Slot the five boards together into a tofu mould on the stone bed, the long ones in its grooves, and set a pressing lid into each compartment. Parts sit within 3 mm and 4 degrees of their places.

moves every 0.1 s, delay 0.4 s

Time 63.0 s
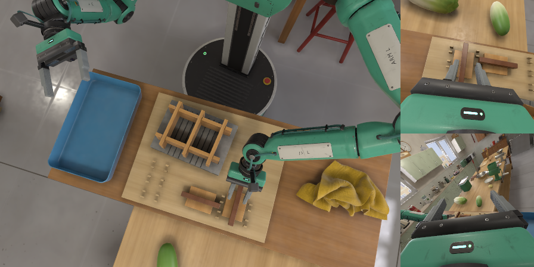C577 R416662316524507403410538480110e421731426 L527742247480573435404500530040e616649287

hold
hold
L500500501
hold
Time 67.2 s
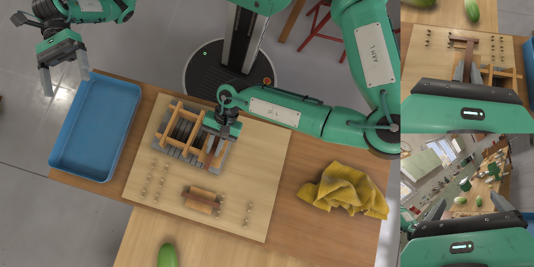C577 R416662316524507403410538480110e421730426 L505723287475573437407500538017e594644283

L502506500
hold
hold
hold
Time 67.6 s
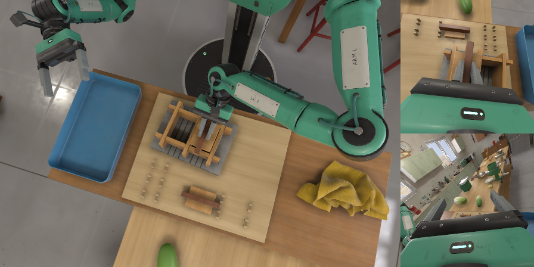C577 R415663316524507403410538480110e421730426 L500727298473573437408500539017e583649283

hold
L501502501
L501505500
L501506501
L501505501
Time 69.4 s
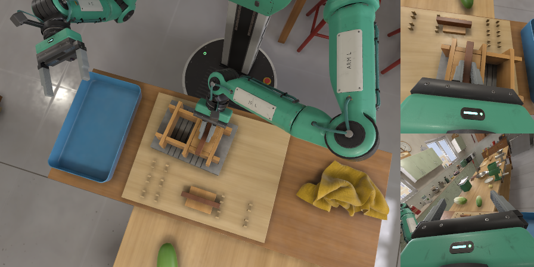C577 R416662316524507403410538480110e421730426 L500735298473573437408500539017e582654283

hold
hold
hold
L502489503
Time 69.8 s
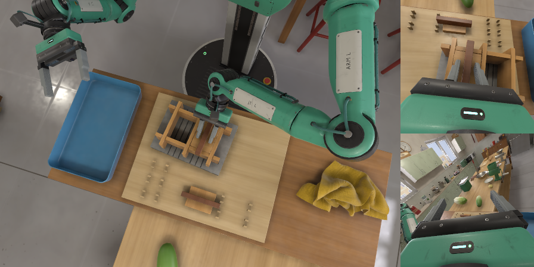C577 R416663316524507403410538480110e421730426 L500736298473573437408500539034e582655283

L503479504500501500500
L505471495500505500500
L505472483500509500500
L504481475500514501500
L502493473500518501503
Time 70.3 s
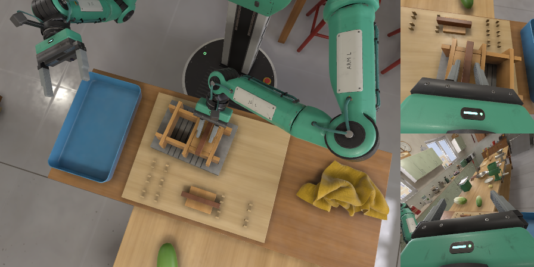C577 R416662316524507403410538480110e421730426 L500733299473573437408500539034e582654283

L501500473500520500500
L500501475499520500500e530485505
L500502477499520501500
L499503477500520501500e523495506
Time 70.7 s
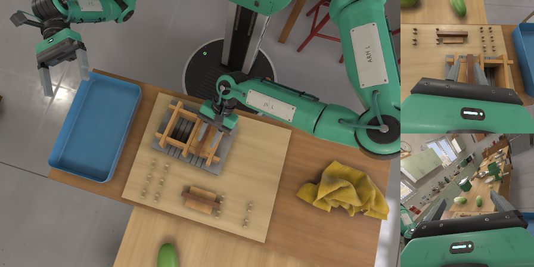C577 R416662316524507403410538480110e421730426 L501724291464573442415500553034e592644283

L500504477500520501500e519494505
L501504477500520500500e514493504
L500504477500520500500e510495503
L500505478500520500503e498488501
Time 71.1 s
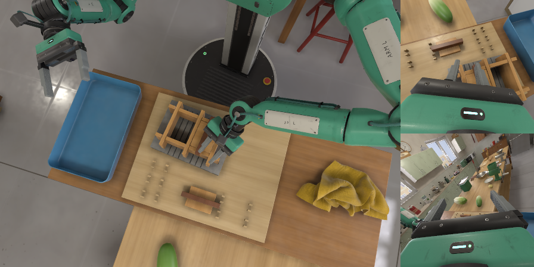C577 R416662316524507403410538480110e421730426 L501725281448573455434500575037e606639285

L500505478500520501500e481472499
L499502478500519501500e465463498
L498501483499513502500e470471499
L499500490499508501500
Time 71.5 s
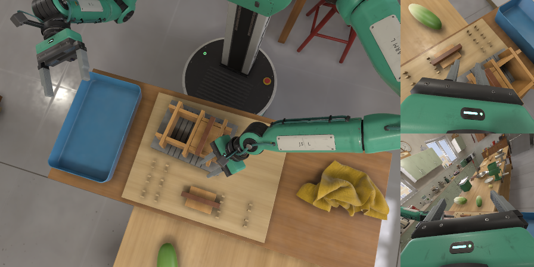C577 R416662316524507403410538480110e421730426 L501728271438573471458500591037e613637287

L502503497500506499500
L502502496500505499500e494499499
L501501496500505500500e498506498
L501502495500506500500
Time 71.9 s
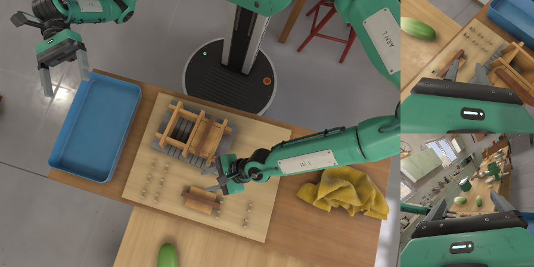C577 R416663316524507403410538480110e421730426 L500729262432571485479500598040e604625287

L500502495500506500500
L500503493500507500500
L499505487500512500500
L498509483500518501500e494528494
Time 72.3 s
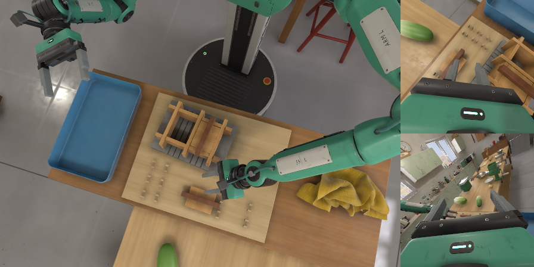C577 R416662316524507403410538480110e421730426 L501730260431572491487500599040e601624287

L497514482500520501500e493539493
L497519483499519501500e491543494
L494523487499516501500e488547495
L493524492499512500500e487544498
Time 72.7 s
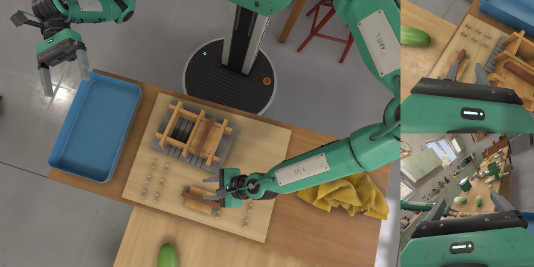C577 R416662316524507403410538480110e421730426 L501732256431572501502500600040e600627286

L494520497500507500500e487533499
L495512500e491519500
L498506501e495511500
Le497505500
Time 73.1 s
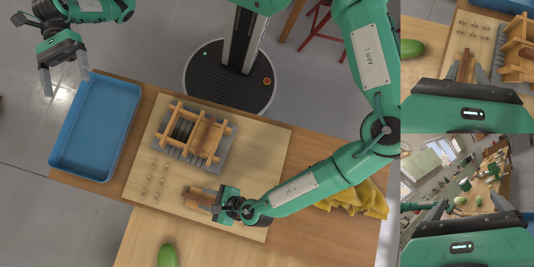C577 R416662316524507403410538480110e421730426 L499741249433572519527500596040e597643284

L500499501
hold
hold
hold
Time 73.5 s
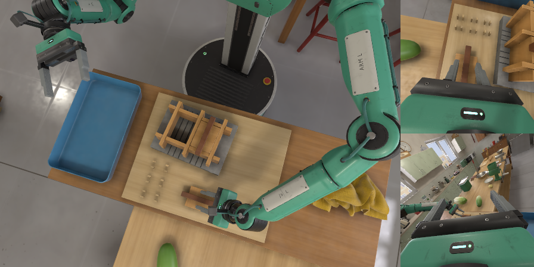C577 R416662316524507403410538480110e421730426 L497746249434572522531500595040e594653283

L496505502
L492511503
L493516503
L497517502
L500514501
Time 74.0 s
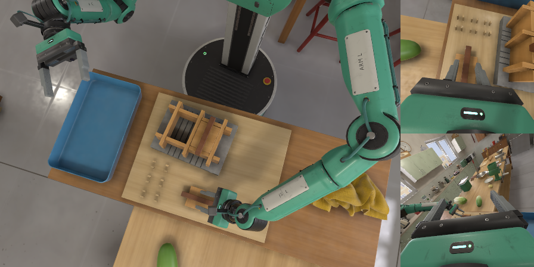C577 R416662316524507403410538480110e421730426 L497746249434572521531500595040e594653283

L501509501
L501503500499500500500
L500501501
hold
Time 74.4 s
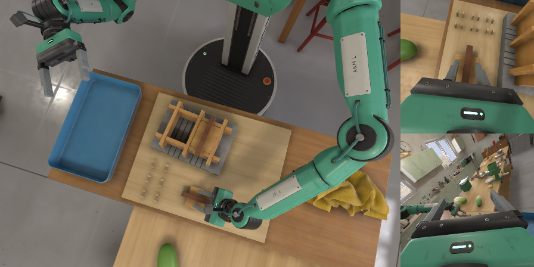C577 R416662316524507403410538480110e421730426 L494753249434572522531500595040e590658284

hold
hold
L501499501500500500460
hold
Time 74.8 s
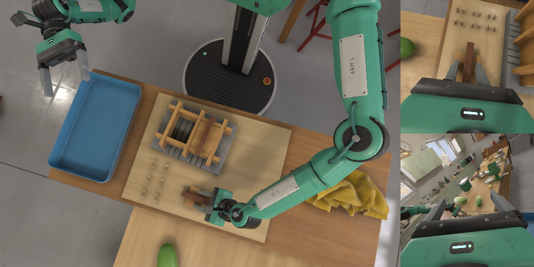C577 R416662316524507403410538480110e421730426 L494755249434572521531501595040e590660284

hold
hold
L500494501
L501485501
L500471502500498500500
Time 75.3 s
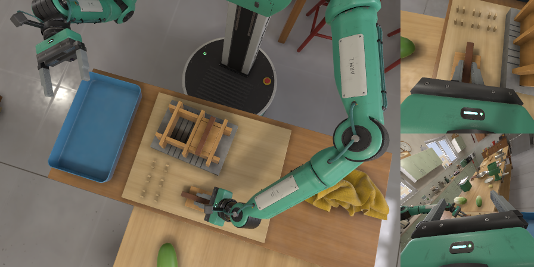C577 R416662316524507403410538480110e421730426 L494755249434572521531501595018e590660284

L500458503500494500500
L499455506500489500500
L498459508500485500500
L496466511500483500500
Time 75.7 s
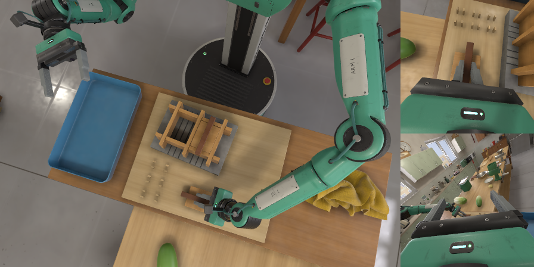C577 R416662316524507403410538480110e421730426 L494753249434572521531501595017e590658284

L495470514500482500500
L495475517501481500500
L494479520501481500500
L494484519500484500500
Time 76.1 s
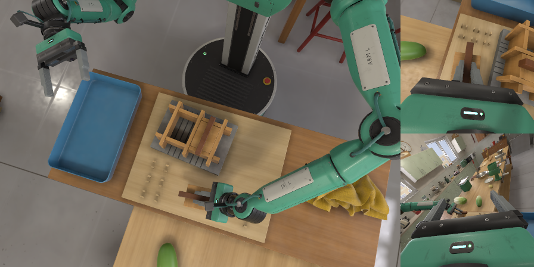C577 R416662316524507403410538480110e421730426 L494737251432572511517501599017e597643284

L496490515500489500500
L498493511500492500500
L499495509500493500500e496496501
L499495509500493500500e501501500
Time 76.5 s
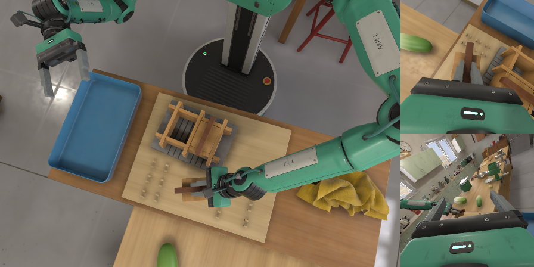C577 R416662316524507403410538480110e421730426 L491726257431572493490500599017e595625286

L500496512500492499500e502504499
L498496518500488499500e499502499
L494494523500484500500e497506498
L493495528500482501500e501519495
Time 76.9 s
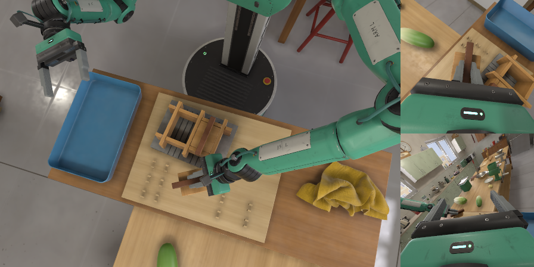C577 R416662316524507403410538480110e421730426 L489723262432571483477500597017e590617288

L494496529500481501500e502529493
L495497528500481500500e498533492
L495498528500482500500e486525494
L494499529500481500500
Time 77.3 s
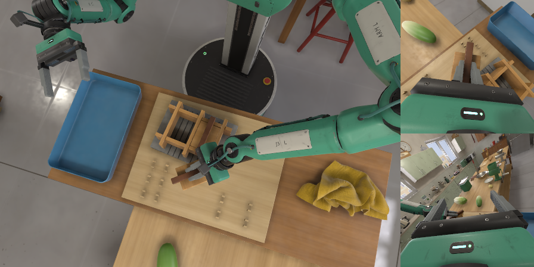C577 R416662316524507403410538480110e421730426 L488721268436572472461501592017e591618287

L493499529500481501500
L494499529500481500500
L495500528500481500500
L494501531499481500500
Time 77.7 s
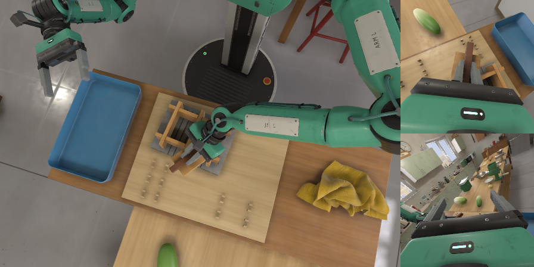C577 R416662316524507403410538480110e421730426 L486720280446572456438500578017e590629285

L494504534499482500500
L493509534500486500500
L494515530500491500500
L497516518500496500500
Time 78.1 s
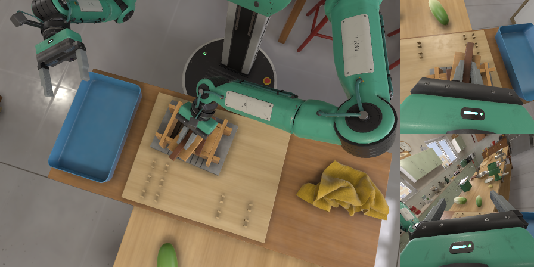C577 R416662316524507403410538480110e421730426 L483720292459572443419500558017e575634284

L500513507
L502508500
hold
L501501501
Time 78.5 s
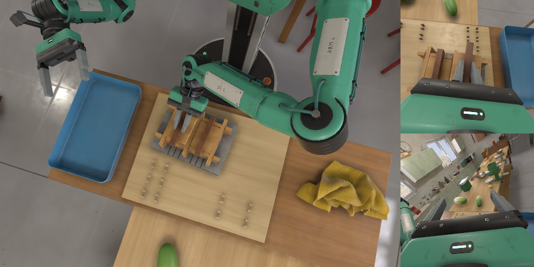C577 R415662316524507403410538480110e421730426 L479724305471571436409500540017e558642287

hold
L501499501
hold
hold
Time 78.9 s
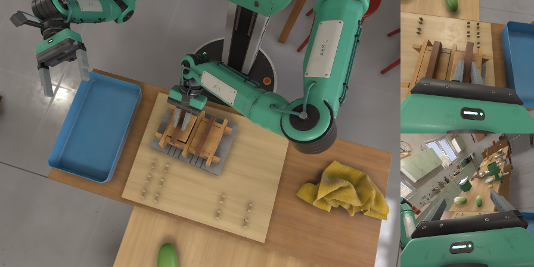C577 R416662316524507403410538480110e421730426 L479729307472571436408500539017e556645288

hold
hold
L502501500
L503503499
L503505499
